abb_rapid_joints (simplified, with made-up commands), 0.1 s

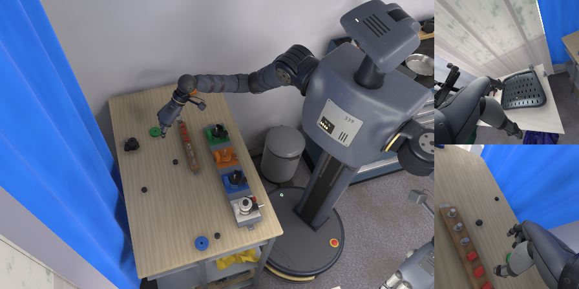R joints -16 34 38 107 50 -74 -26, 392 -529 92, 1 -11 -99, 100 9 0, 50, tips 15 2 124, 15 91 126, 7 43 74, -10 40 66, -21 39 60. L joints 79 96 -47 134 90 -83 39, 380 360 400, 0 0 -100, -100 0 0, 96, tips 15 12 123, 21 -106 124, 4 -106 125, -13 -107 122, -28 -104 102. Torso joints 845. Base. Camera 809 235 1199, -38 -43 -82, -75 66 0
T_ROB_R: MoveAbsJ [-15.9,34.3,37.5,107.3,49.6,-74.2,-26.2], v10, fine, tool0;
T_ROB_R: g_MoveTo 50.0;
T_ROB_R: Set_thumb [14.8,2.3,124.4];
T_ROB_R: Set_index [15.3,91.1,125.6];
T_ROB_R: Set_middle [6.6,43.4,74.0];
T_ROB_R: Set_ring [-9.6,40.3,66.0];
T_ROB_R: Set_little [-21.0,38.9,59.7];
T_ROB_L: MoveAbsJ [78.9,96.0,-47.0,133.5,89.8,-83.3,39.4], v10, fine, tool0;
T_ROB_L: g_MoveTo 96.0;
T_ROB_L: Set_thumb [15.1,12.0,123.1];
T_ROB_L: Set_index [21.1,-105.7,124.2];
T_ROB_L: Set_middle [4.0,-106.2,125.3];
T_ROB_L: Set_ring [-12.5,-106.9,121.5];
T_ROB_L: Set_little [-28.1,-104.4,102.2];
Set_torso [845.3];
Set_base [0.0,0.0,0.0];

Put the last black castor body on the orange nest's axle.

T_ROB_R: MoveAbsJ [-9.5,34.7,34.4,102.8,42.4,-73.7,-17.4], v300, fine, tool0;
T_ROB_R: Set_thumb [14.9,2.3,124.4];
T_ROB_R: Set_index [15.4,91.2,125.6];
T_ROB_R: Set_middle [6.6,43.4,74.1];
T_ROB_R: Set_ring [-9.7,40.4,66.0];
T_ROB_R: Set_little [-20.7,38.8,59.8];
T_ROB_L: MoveAbsJ [78.9,95.9,-47.1,133.5,89.8,-83.4,39.4], v10, fine, tool0;
